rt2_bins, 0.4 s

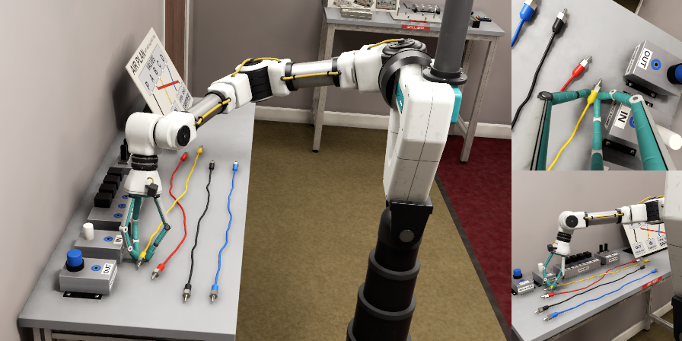R 602 90 13, -1 34 -94, 100 -3 -2, 7, tips 0 -20 198, 5 3 197, -4 3 197. Base. Camera 284 1251 894, 5 -88 -47, -99 -9 7

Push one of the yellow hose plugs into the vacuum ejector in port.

0 130 127 164 95 99 180 249 128 124 130 132 131 131 123 131 131 128 128 128
